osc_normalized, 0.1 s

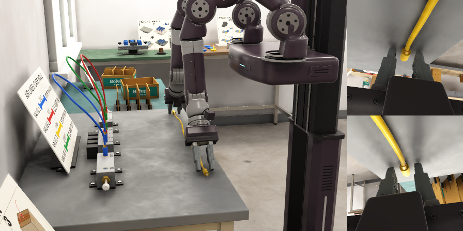R 307 -393 21, 0 -60 -80, 100 -1 1, 30. L 314 251 21, 0 60 -80, -100 1 1, 29. Base. Camera 581 1440 532, -14 -95 -28, -99 15 -1

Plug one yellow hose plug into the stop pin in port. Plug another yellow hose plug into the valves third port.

[0.000, 0.000, 0.000, 0.000, 0.000, 0.000, 0.37, 0.000, 0.000, 0.000, 0.000, 0.000, 0.000, 0.39, 0.000, 0.000, 0.000]
